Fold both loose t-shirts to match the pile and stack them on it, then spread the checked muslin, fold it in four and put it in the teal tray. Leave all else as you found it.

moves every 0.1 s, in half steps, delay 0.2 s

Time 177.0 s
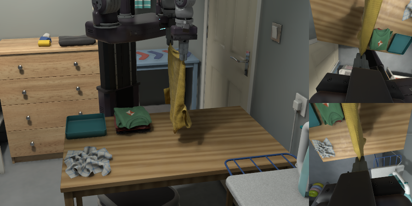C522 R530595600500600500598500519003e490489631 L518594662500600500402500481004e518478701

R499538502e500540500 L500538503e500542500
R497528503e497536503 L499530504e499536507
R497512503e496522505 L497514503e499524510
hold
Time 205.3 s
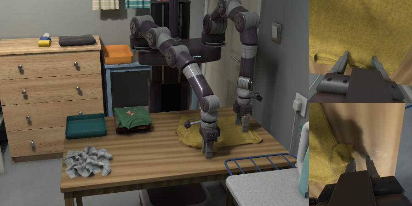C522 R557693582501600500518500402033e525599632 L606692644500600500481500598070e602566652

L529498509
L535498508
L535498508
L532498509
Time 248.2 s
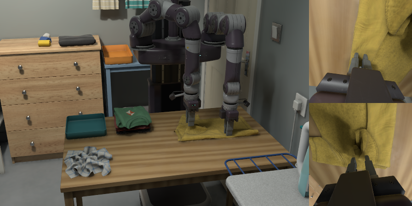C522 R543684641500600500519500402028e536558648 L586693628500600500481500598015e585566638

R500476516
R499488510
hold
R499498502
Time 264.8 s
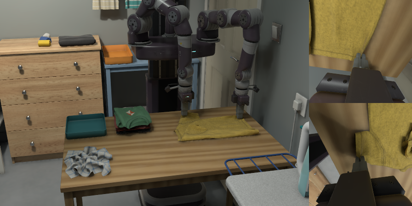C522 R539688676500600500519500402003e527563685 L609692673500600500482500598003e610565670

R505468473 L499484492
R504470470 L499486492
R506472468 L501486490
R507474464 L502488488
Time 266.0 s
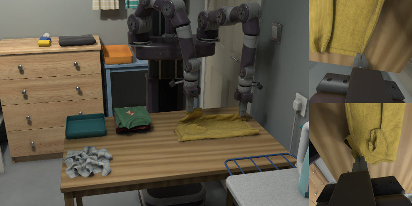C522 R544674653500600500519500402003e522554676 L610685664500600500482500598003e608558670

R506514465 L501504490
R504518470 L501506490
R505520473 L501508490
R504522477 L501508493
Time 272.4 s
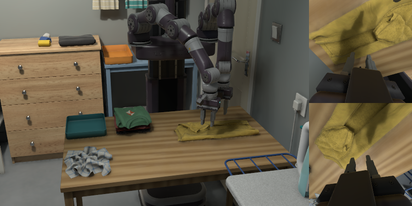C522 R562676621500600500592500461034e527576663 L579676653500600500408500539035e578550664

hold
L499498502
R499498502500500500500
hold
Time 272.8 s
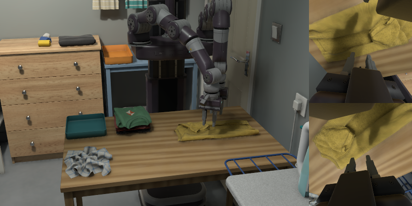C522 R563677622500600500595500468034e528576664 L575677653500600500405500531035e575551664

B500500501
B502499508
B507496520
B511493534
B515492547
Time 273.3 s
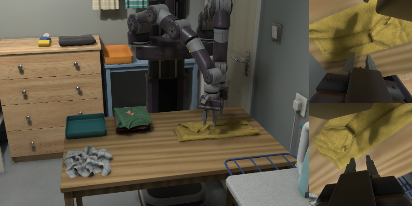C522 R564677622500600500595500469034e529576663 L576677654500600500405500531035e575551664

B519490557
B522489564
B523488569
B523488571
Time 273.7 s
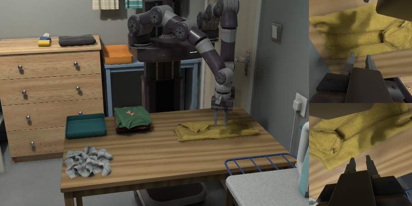C522 R579677621500600500598500483034e538577657 L586677654500600500402500517035e584551665

B523489569
B521489565
B519490558
B515492547
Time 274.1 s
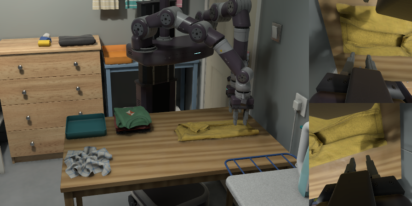C522 R601677625500600500600500504034e554576651 L601677659500600500400500496035e597551669

B511494535
B507496522
hold
hold
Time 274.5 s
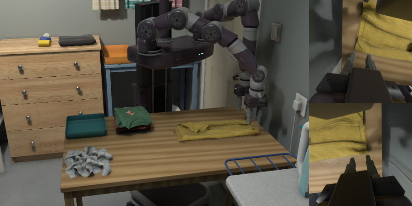C522 R617677630500600500598500519034e565576649 L611677663500600500402500481035e605551673

R499500502 L499500502 B500500500
R502514501 L500516500
R506532500 L503532500
R508546499 L506544500
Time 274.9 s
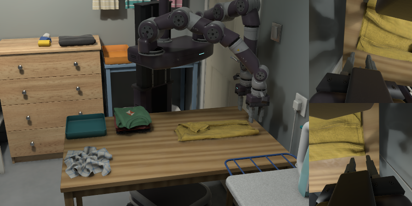C522 R618677631500600500598500521034e567576649 L612677664500600500402500479035e606551673

R512550502 L506550500
R509546502 L504546501
R506538502 L503536503
R502520501 L502520501498500499500
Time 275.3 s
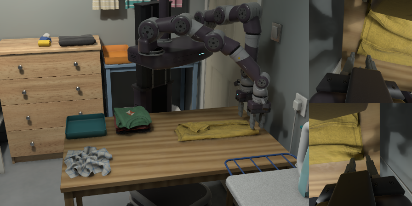C522 R620686631500600500598500521034e568588649 L613687664500600500402500479035e609560671

R499504502
hold
hold
L497498500
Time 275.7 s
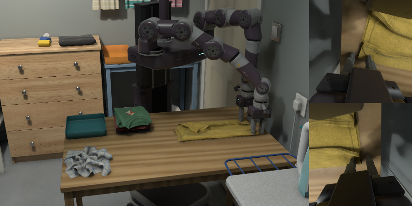C522 R622692631500600500598500521034e567595650 L614692664500600500402500479036e610565671

R497502500 L497500500
R497504500 L497502500
R497504500 L499502502
R497506500 L499502502
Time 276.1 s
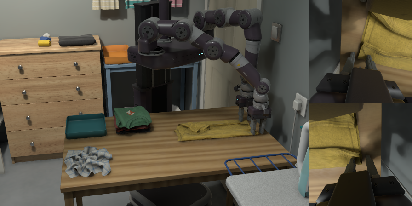C522 R622692631500600500598500521034e567595650 L614692664500600500402500479035e610565671

L499504502
L497504500
R497506500 L498504499
hold
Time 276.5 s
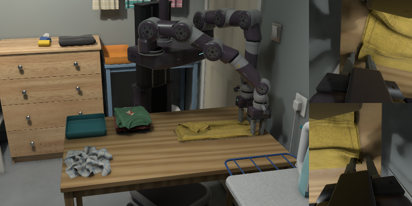C522 R622693631500600500598500521034e567596650 L614693664500600500402500479036e610566671

hold
hold
hold
L499504502
hold
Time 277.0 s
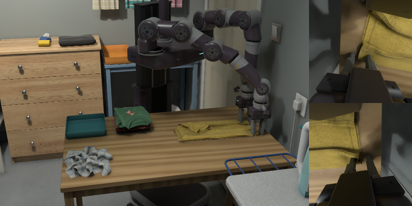C522 R622693631500600500598500521034e567597650 L614693664500600500402500479035e610567671

hold
R496506502500500500496 L497504500500500500495
R492504501 L493504499
R487504500501500498495 L490502499500500500495
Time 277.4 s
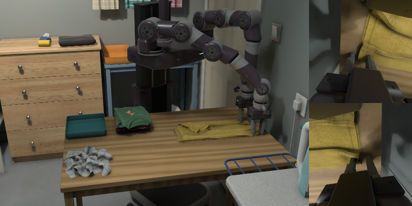C522 R622693631500600500598500521034e567597650 L614693664500600500402500479035e610567671

L490502499
R492506501500500500496 L493504499500500500494
R489506501 L493504499
R490506499500500500494 L494502500503500500496
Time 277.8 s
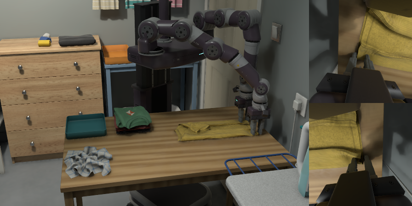C522 R620693631500600500598500521022e567595649 L613693664500600499402500479020e609567670

R490506499 L494502500
R492506501500500500496 L494504500500500500495
R492504501 L493504499
R492506501500500500494 L493504499500500500494
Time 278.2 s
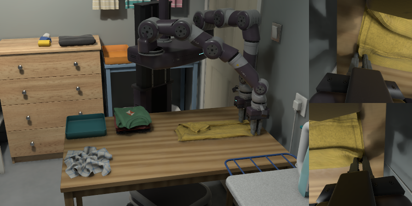C522 R619693630500600500598500521013e567594649 L612693664500600500402500479012e608567670

R492506501500500500494 L494504500500502500494
hold
hold
L496502502
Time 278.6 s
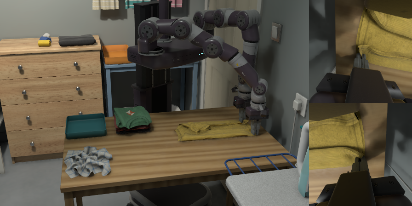C522 R619693630500600500598500520006e567593649 L611693663500600499402500480004e608567669

R493506502500500500490
L499504502
hold
hold
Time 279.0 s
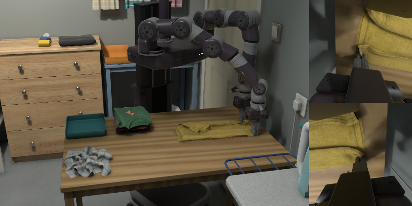C522 R619693630501600500598500520003e567593649 L611693663500600499402500480004e607566669

hold
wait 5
R496508502
hold
R495506503
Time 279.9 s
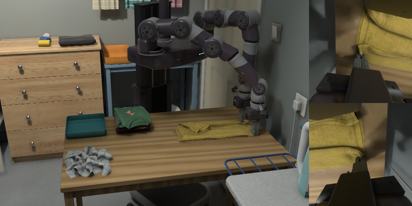C522 R619693630501600499598499520003e567593649 L611693663500600499402500480004e608566669

hold
hold
hold
hold
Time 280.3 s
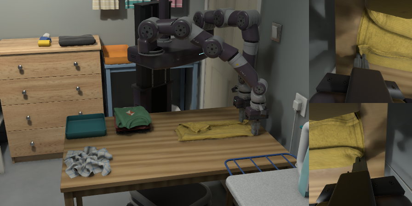C522 R619693630501600499598500520003e567593649 L611693663500600499402500480004e608567669

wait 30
R496500502502498501500 L496498502503498500500
R493496502 L496492502
R493488502502500501500 L497486500503500500500
R492478501 L494478500
R490470499 L489470501
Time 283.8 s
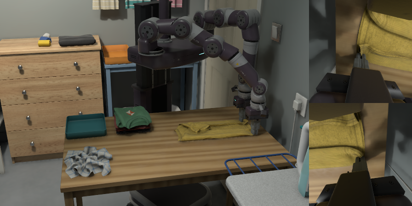C522 R618692630500600500598500521003e567592649 L611692663500600500402500479004e607566669

R487464500 L486466498
R478464498 L481464497
R474462497 L477464496
R470462496 L470464496
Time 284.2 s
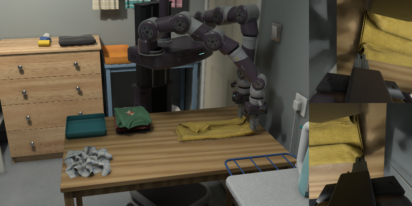C522 R616686630500600500598500521003e567584648 L609686663500600500402500479004e605560670

R465464494 L465464494
R458466494 L461466493
R455466494 L457468492
R451470493 L452470491
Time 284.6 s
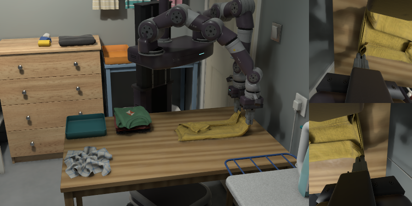C522 R609678629500600500598500521003e564573647 L602678662500600500402500479004e599552669

R448472493 L449472489
R447474492 L447476489
R442476491 L445478488
R440480491 L442480488
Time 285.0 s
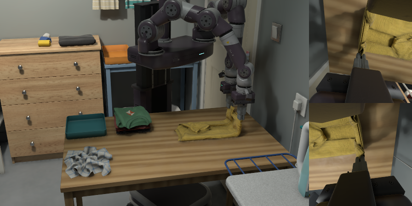C522 R599671627500600500598500521003e559561646 L591672660500600500402500479004e590546668

R440484491 L441480487
R440488491 L441484487
R440490491 L441490487
R441494492 L443492486
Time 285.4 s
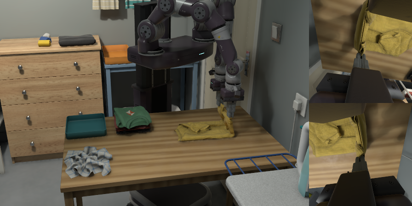C522 R585668625500600500598500521003e552553644 L578668658500600500402500479004e578542667

R445496493 L448494488
R453498494 L454498490
R460500495 L461498491
R471500497 L471498494
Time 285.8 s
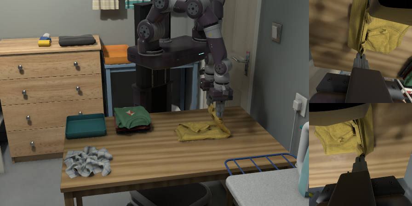C522 R573667622500600500598500521003e546548641 L566667656500600501402500479004e567541666

R483500499500500500500 L481500497
R490500502
hold
L499498502
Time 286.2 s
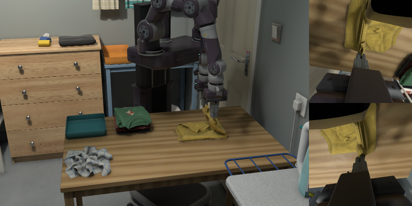C522 R567667621500600500598500521003e543547639 L560667654500600501402500479004e561541666

hold
hold
hold
L502500504
hold
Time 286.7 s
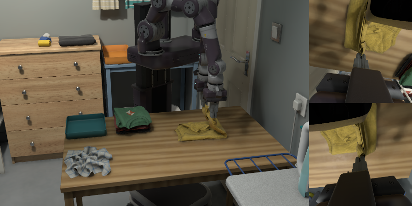C522 R567667621500600500598500521003e543547639 L560667654500600501402500479004e561541666

R502498504
hold
hold
hold
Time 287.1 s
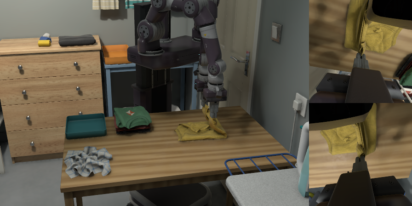C522 R567667622500600500598500521003e543547640 L560667654500600501402500479004e561541666

R488500498 L489500501
R476504498 L477504499
R464508496 L464508496
R455512494 L454512495
R451518493 L450516494
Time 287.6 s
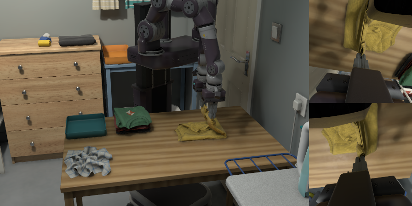C522 R565668621500600500598500521003e542547639 L558668654500600501402500479004e559542666

R450522494 L450520494498500499500
R453524494 L454524493
R457526495 L457528495
R461530496 L460532498
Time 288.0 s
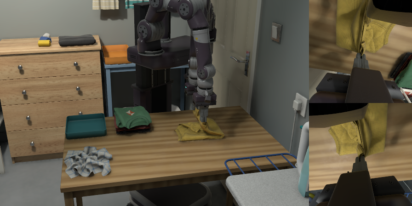C522 R554672619500600501598500521003e538549635 L547672652501600501402501479004e550546666

R463534498e480532483 L463534498e481520497
R467538496 L467538499
R471538497498500499500 L472540500
R479532500 L477532499
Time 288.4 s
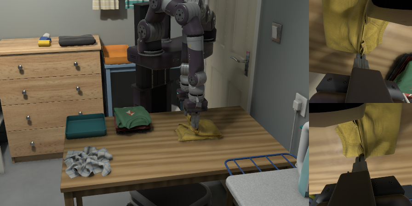C522 R545679618500600500598500521003e534554630 L538679651501600501402501479004e542554665

R486522501 L487522500
R494510500 L493512502
hold
L500498503
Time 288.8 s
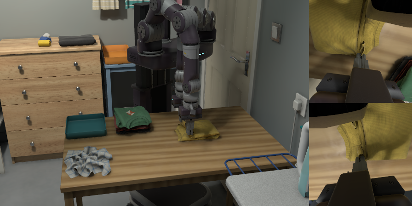C522 R540687617500600500598500521003e532561627 L533686650501600501402501479004e538561665

hold
hold
R500498503
hold
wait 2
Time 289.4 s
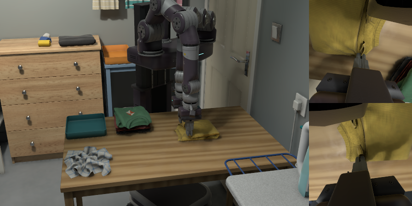C522 R540687617500600500598500521003e532561627 L533687650500600500402501479004e538562665

R499498502 L499498502
Re492504504 Le501500498
R496500502 L496500502499502502500
R494500500 L493500502
R494500500 L493502502
R494500500 L494500500
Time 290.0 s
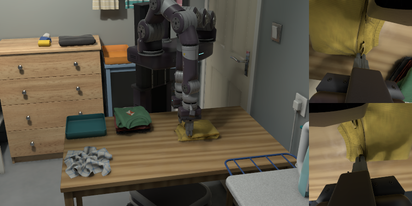C522 R539687617500600500598500521003e531561628 L532687650500600500402500480004e538562665

R492500501e490502499 L494500500
R492500501502500501515e490504502 L492500501500500500514e497502500
R493500502 L492500501
R492500501500500500518 L492502501498500499519
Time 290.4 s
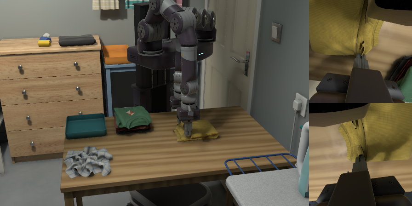C522 R538688616500600500598500521003e530562627 L531687650500600500402500480004e537562665

R489500501 L489502501
R487500500 L486498498499500502500
R484500500 L483498499
R480498499 L480500499500500500503
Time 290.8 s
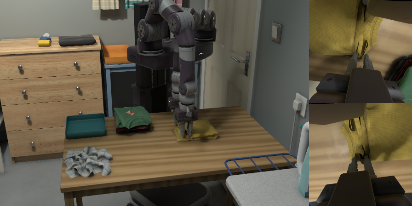C522 R536688616500600501598500521023e528562627 L528688650500600500402500480023e535563665

R478498498 L480500499
R481498497500500500503e483500499 L482498500
R487498500e486500504 L487498500
R493494502e488498508 L494494500e497502500
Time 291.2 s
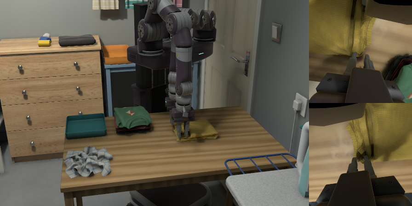C522 R532688615500600501598500521023e525562626 L524688649500600500402500480026e532564666

R502480501e490486515 L500480503
R505466504 L505466504
R507460504 L507462504
R509462505500500500503 L510462503500500500503
